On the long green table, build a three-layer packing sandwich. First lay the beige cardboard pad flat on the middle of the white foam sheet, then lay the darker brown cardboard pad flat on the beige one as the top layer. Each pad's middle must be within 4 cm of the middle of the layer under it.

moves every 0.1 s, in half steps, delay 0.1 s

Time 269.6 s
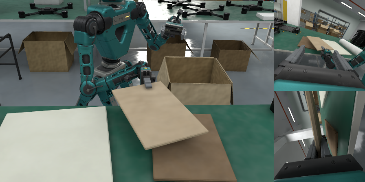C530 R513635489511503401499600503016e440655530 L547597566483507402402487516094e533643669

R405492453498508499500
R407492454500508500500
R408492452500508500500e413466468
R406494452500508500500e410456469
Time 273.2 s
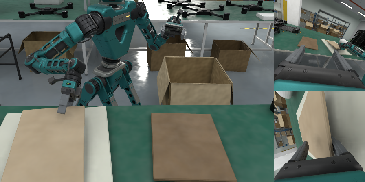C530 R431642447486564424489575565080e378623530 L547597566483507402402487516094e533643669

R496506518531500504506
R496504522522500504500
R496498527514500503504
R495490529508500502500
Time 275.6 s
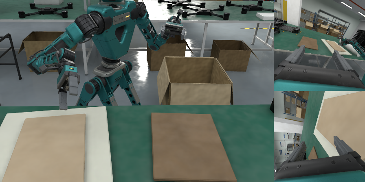C530 R441620439522543412446580526094e380625533 L547597566483507402402487516094e533643669

R545486486477478511500
R555494492477478515500
R572506499480482522500
R585520508485490526500
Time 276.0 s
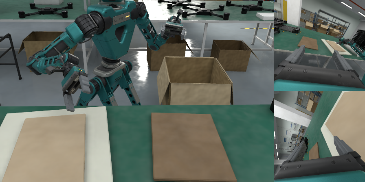C530 R452618436533530411436576502094e380625531 L547597566484507402402487516094e533643669

R592530516493496528500
R592538521502502528500
R591542523508506529500e573514402
R591544523513506529500e590512402
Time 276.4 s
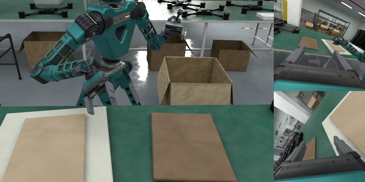C530 R473625440528534410421561499094e389629515 L547597566484507402402487515094e533643669

R590544522517506528500e605512413
R589544519519506529500e619520434
R590542517523504527500
R595540515525502526500
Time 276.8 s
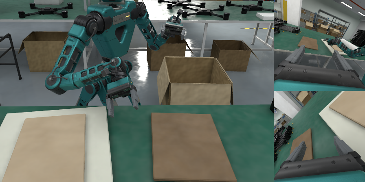C530 R492635444513550414410541510094e412633497 L547597566484507402402487515094e533643669

R598534510526500524500
R597530507526498524500
R594526504527496522500
R589520501527494518500
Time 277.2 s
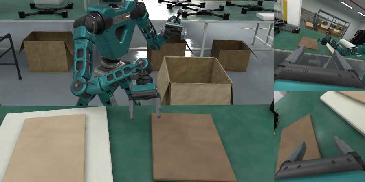C530 R513642446501567426403520517094e442635492 L547597566484507402402487515094e533643669

R567514499522494513500
R546510498516496508500
R523506498
hold
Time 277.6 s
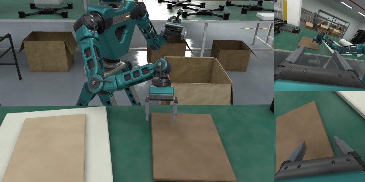C530 R526645446496577437402508516094e460631492 L547597566484507402402487515094e533643669

hold
hold
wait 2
R499500497
hold
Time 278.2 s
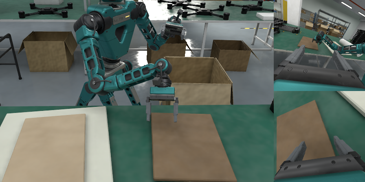C530 R527645446497577437402509516094e461631492 L547597566483507402402487516094e533643669

hold
hold
R500518500502500501500
R498536499504500500497
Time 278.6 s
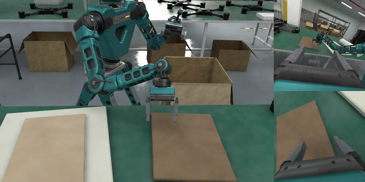C530 R526646445497577437402509516094e461631492 L547597566483507402402487516094e533643669

R500538500
R502528501
R506522501500498500497
R510518503
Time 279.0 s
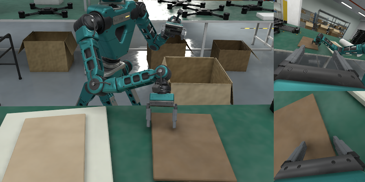C530 R527653445497578438402509516087e460633493 L547597566483507402402487516094e533643669

R514514520502500501497
R519514543e521514521
R524514561503500504497
R526514566
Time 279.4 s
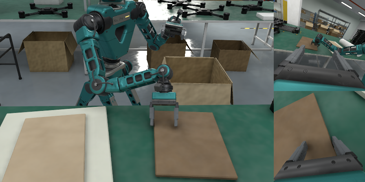C530 R530653451498578437402511516084e462634496 L547597566483507402402487516094e533643669

R526514569
R526514569503500504497
R525514568
R525514568505500504497
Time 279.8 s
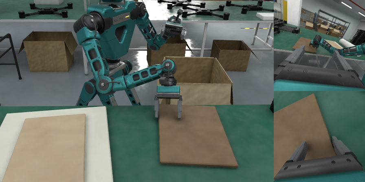C530 R536653464497577436402511518083e468636501 L547597566483507402402487516094e533643669

R526514569
R526514569505498504497
R525514568505498504500e530510544
R526514566505500504511e532518567
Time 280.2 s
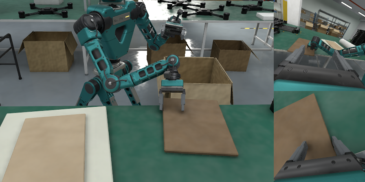C530 R541653478497577437402511518083e474637507 L547597566483507402402487516094e533643669

R522514560e529518572
R516510548e521514562
R510488529503498499500e517510553
R505466516499500493497e513508546
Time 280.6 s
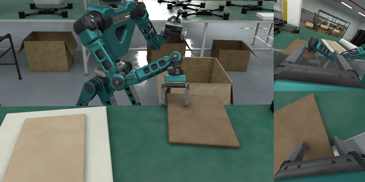C530 R545653489496578437402511519094e480640520 L547597566483507402402487516094e533643669

R504454515494504481500e506508543
R505460522489506472500e496514545
R505472527488508470500e487520549
R504482529486508469497e482520551
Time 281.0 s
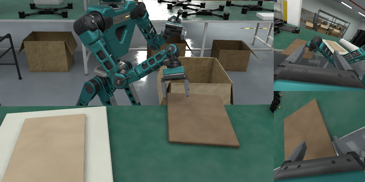C530 R546645493507574433406528521091e481643530 L547597566483507402402487516094e533643669

R506488529486508469500
R506490529486506469497e474518516
R506492529487506467500e472516506
R504494529487508467497e471514499
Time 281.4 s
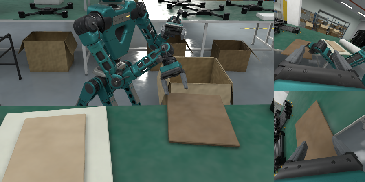C530 R548642500520563425417552522085e476647538 L547597566483507402402487516094e533643669

R504496529486508469500e473512500
R504500529486506469497e474512498
R503502530487506467500e475512501
R503502530487508467497e478510505
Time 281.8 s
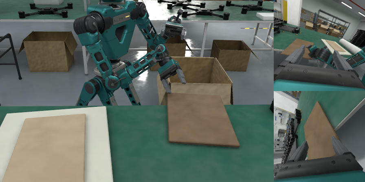C530 R548641506530549418434573520079e470650539 L547597566483507402402487516094e533643669

R504502533487508467500e484506501
R504502533488506470497e486504502
R502500532488506470500e488504505
R501500530489506472497e496502500
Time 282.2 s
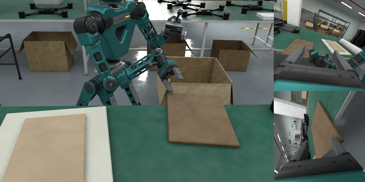C530 R549641513535533412455588515073e466652539 L547597566483507402402487516094e533643669

R502502523491506478500e499500497
R501500516495504484497
R500500509497502492500
R501500503499500497497
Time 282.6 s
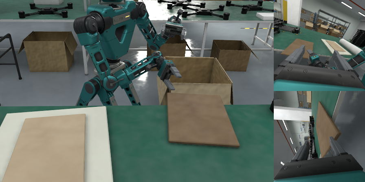C530 R549642518536522409470595511067e465652539 L547597566483507402402487516094e533643669

R500500500
R500500500500500500497
hold
R500500500502500501497
